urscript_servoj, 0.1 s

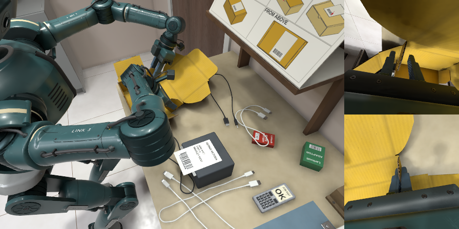R joints 104 31 -110 122 60 -73 95, 459 -84 39, 53 2 -85, 5 -100 1, 2. L joints 93 21 -100 67 122 -106 51, 454 116 51, -56 -3 -83, 5 -100 0, 30. Torso joints 266. Base. Camera 295 -613 624, 19 63 -75, 93 -37 -8
servoj([1.8162, 0.5480, -1.9188, 2.1251, 1.0550, -1.2827, 1.6528]) # right
rq_move(250) # right
servoj([1.6292, 0.3632, -1.7383, 1.1665, 2.1284, -1.8468, 0.8826]) # left
rq_move(186) # left
set_torso([0.266])
set_base([0.000, 0.000, 0.0000])

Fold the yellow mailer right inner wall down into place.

servoj([1.8160, 0.5490, -1.9203, 2.1293, 1.0454, -1.2836, 1.6592]) # right
rq_move(255) # right
servoj([1.6195, 0.3810, -1.7507, 1.2100, 2.1277, -1.8152, 0.8968]) # left
